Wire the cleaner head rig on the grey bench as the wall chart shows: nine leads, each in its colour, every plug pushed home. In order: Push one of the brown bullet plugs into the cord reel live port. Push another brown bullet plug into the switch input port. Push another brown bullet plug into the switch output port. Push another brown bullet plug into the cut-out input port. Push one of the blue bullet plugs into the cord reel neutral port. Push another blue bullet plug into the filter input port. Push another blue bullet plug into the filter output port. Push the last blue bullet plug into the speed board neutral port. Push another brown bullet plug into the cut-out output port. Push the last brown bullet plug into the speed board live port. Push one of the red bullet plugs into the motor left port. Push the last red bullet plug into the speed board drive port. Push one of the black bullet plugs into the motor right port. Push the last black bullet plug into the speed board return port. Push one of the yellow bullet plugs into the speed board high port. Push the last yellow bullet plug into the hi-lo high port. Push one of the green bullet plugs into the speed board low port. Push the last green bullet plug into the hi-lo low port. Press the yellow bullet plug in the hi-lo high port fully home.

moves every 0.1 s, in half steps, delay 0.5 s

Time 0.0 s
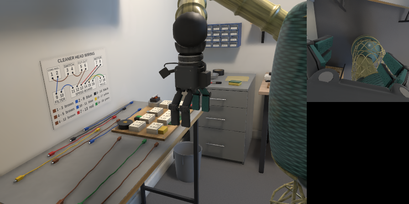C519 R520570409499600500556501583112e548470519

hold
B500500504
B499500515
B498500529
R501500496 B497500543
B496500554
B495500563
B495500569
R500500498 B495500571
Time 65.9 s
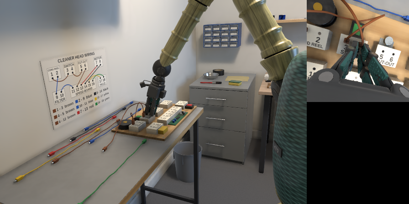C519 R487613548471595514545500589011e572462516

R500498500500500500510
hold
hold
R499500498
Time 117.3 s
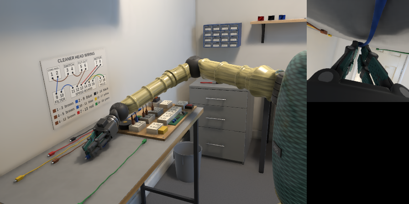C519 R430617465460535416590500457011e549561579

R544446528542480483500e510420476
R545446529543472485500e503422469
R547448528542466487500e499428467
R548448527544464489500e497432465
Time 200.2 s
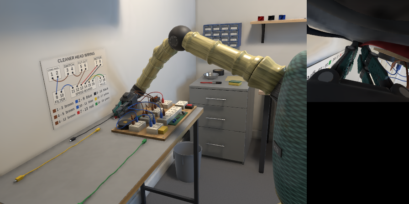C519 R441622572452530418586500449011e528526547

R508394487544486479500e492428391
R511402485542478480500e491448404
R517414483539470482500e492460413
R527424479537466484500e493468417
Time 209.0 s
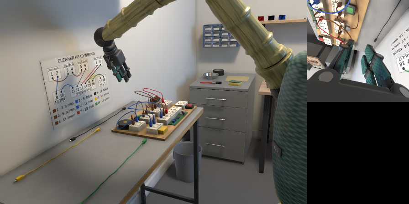C519 R457569557524586544412500547030e539474474

R478528569528494488500
R478546569533494484500
R477560565535494483500
R479572557535494483500
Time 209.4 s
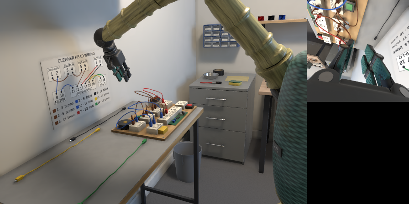C519 R455569561526583549411500546030e535477474

R484580550536494485500e423610464
R488584545535492487500e428618463
R488586542534494486500
R491584543531496488500
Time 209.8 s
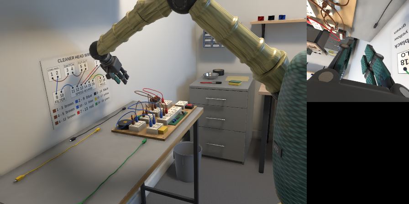C519 R450579576532567567410500543030e520493471

R491582543525496490500
R492570540517496493500
R494558533510498498500
R497542527
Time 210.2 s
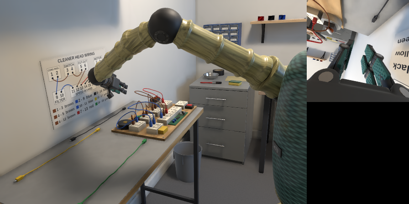C519 R447597587536544582408500539030e505518466

R498530518
R500514510
hold
hold
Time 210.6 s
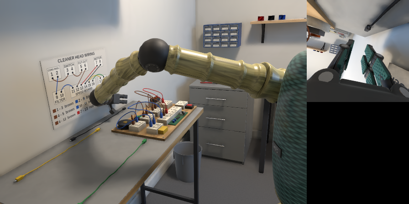C519 R445613596536531588408500538030e497537468

hold
R503512498500500500493
R504524495502498499500
R500526497
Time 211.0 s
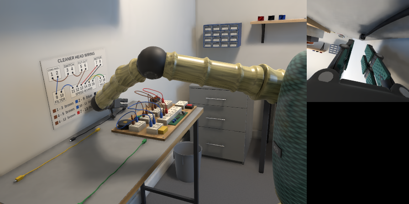C519 R444617599536531588407500538030e496541471

R497518500
R497510500
hold
hold
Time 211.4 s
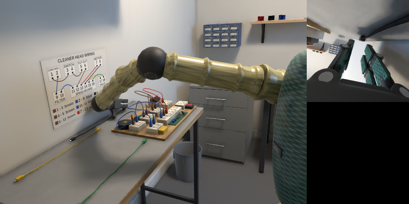C519 R445620598535530589407500537023e496543470

R499504498498500501477
hold
hold
hold
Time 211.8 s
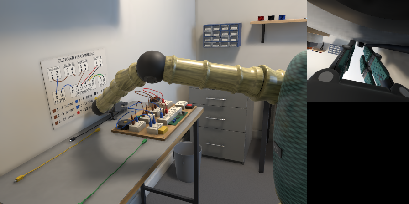C519 R445621598535529589407500537023e495545470

hold
hold
R506482498494498502500
R516458498488498504500
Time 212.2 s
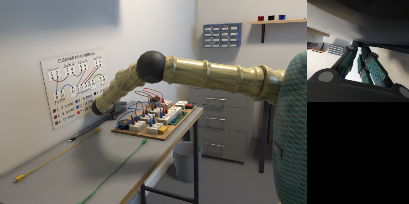C519 R445621598535530589407499537011e495545470

R531430503479500508500
R539418514470502513500
R544420538461502518500
R542430556455500519500
R539434566451500520500
R537436567452502522500
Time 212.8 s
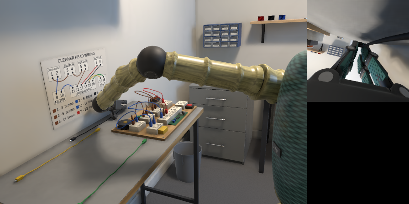C519 R447616598534536587407500536011e499532471

R538440564455508522500
R540446560456516521500
R544452549462528522500
R550460536466536521500
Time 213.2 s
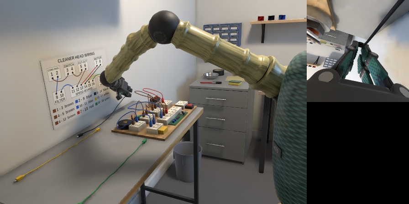C519 R456599607528564572407499537011e516502494

R555464523471540521500
R558466513472540522500
R559466510474540526500
R559468507477540526500
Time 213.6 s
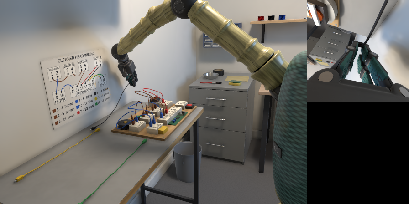C519 R464587621520587544411498545011e537490523

R557472501478538528500e583464532
R557476497481538528500e588462524
R556488485485538530500e595460517
R554506472486540532500e599458506
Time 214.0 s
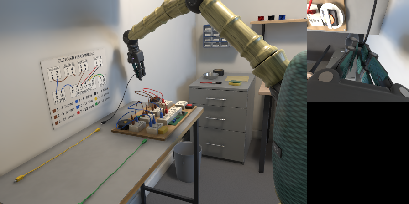C519 R476579625513598518429496570011e554484537

R552518459490540531500e591456490
R551528447492542527500e561452462
R552532439495548518500e526450436
R556532437499552508500e504452422
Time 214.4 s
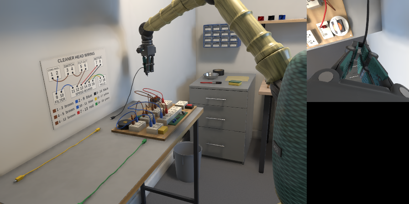C519 R489574626494600502454496589011e574476542

R553532436501552502500
R550536438502552499500
R536548450499548498500
R519560465499542498500
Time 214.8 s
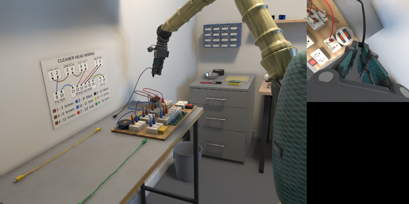C519 R500580616471596500486495599011e588465535

R506566481499530498500
R499568491500518500500
R499556496500510500500
R500540497
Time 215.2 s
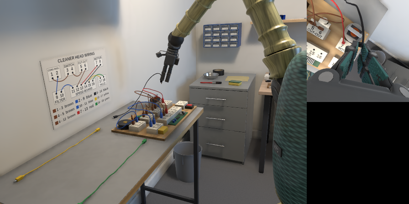C519 R511588603471595513526495597011e583459518

R500522497
hold
hold
hold
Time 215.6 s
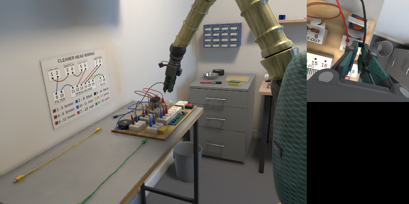C519 R513602599475595517545495589011e573463519

hold
R500510500
R500522500498500501500
R498522501
